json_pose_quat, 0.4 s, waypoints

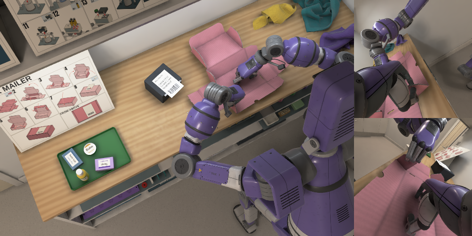R 525 -35 0, 1 -1 -100, 6 100 -1, 29, tips 16 17 107, 16 77 108, 6 43 74, -10 40 66. L 437 86 46, -1 0 -100, -10 99 0, 0, tips 19 -36 106, 20 -50 107, 7 -46 69, -10 -41 60. Base. Camera 43 575 1367, 32 -18 -93, -47 -89 1
{"right": {"position": [0.525, -0.035, 0.000], "rotation": [0.004, 0.030, 1.000, -0.003], "gripper": 0.029, "thumb": [0.016, 0.017, 0.107], "index": [0.016, 0.077, 0.108], "middle": [0.006, 0.043, 0.074], "ring": [-0.010, 0.040, 0.066]}, "left": {"position": [0.437, 0.086, 0.046], "rotation": [0.004, 0.051, -0.999, 0.000], "gripper": 0.000, "thumb": [0.019, -0.036, 0.106], "index": [0.020, -0.050, 0.107], "middle": [0.007, -0.046, 0.069], "ring": [-0.010, -0.041, 0.060]}, "base": [0.000, 0.000, 0.000]}

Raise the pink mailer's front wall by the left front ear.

{"right": {"position": [0.523, -0.037, -0.014], "rotation": [-0.002, 0.029, 1.000, -0.012], "gripper": 0.036, "thumb": [0.017, 0.013, 0.108], "index": [0.014, 0.084, 0.112]}, "left": {"position": [0.476, 0.090, 0.043], "rotation": [0.002, 0.054, -0.999, 0.000], "thumb": [0.020, -0.055, 0.094], "index": [0.023, -0.037, 0.096], "middle": [0.007, -0.046, 0.066], "ring": [-0.010, -0.042, 0.057]}}
